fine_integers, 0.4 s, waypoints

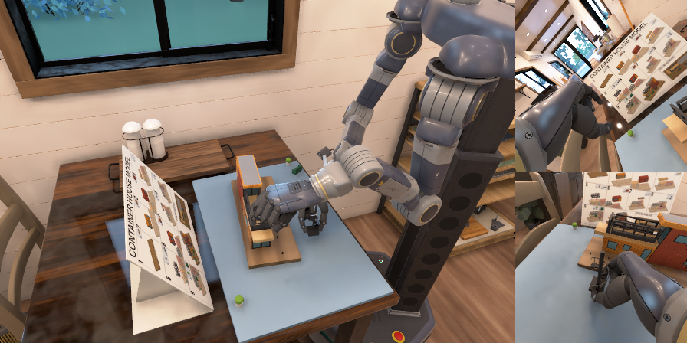R 318 186 57, -10 49 -87, 97 24 3, 17, tips 15 24 124, 15 67 126, 7 45 65, -10 42 57, -22 41 52. L 444 368 246, 39 17 -91, -89 -20 -42, 27, tips 15 -18 124, 15 -75 125, 6 -44 74, -10 -40 66, -22 -39 59. Base. Camera 413 890 787, 8 -79 -61, -99 -10 1
31794,18552,5680,-16580,-21365,-4747,1682,1542,2421,12433,1539,6720,12554,654,4487,6457,-999,4231,5740,-2200,4150,5200,44384,36770,24566,-21602,16935,-2935,2653,1483,-1797,12440,1495,-7530,12528,648,-4370,7419,-982,-4021,6593,-2161,-3888,5948,0,0,0

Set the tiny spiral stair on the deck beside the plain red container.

32214,18170,6576,-16965,-21112,-4827,140,1608,3062,12323,1597,6034,12376,655,4487,6428,-1005,4238,5743,-2170,4146,5206,44388,36760,24548,-21605,16935,-2938,2657,1415,-1767,12436,1554,-7599,12524,648,-4305,7381,-984,-4025,6569,-2142,-3886,5955,3,12,-4
